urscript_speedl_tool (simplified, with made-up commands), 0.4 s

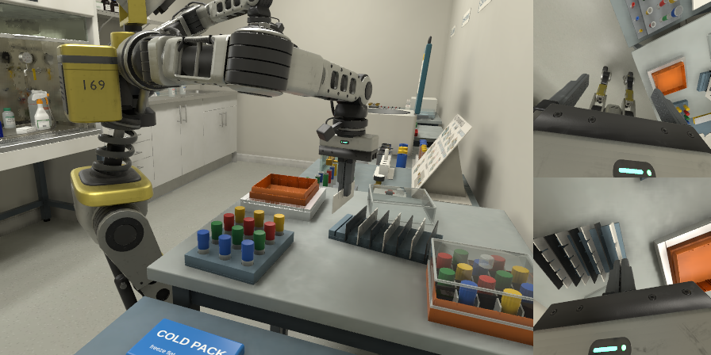R 173 244 757, 1 100 0, -85 0 52, 1. L -25 11 1163, 0 100 0, 51 0 -86, 110. Base. Camera 337, 1 28 96, 100 -3 0

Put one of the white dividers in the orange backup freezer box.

right: speedl(in_tool([-0.105, 0.204, -0.041, 0.00, 0.06, -0.32]), a=5)
right: rq_move(255)
left: speedl(in_tool([0.000, 0.000, 0.000, 0.00, 0.00, 0.00]), a=5)
left: rq_move(0)
set_base([0.000, 0.000, 0.000])
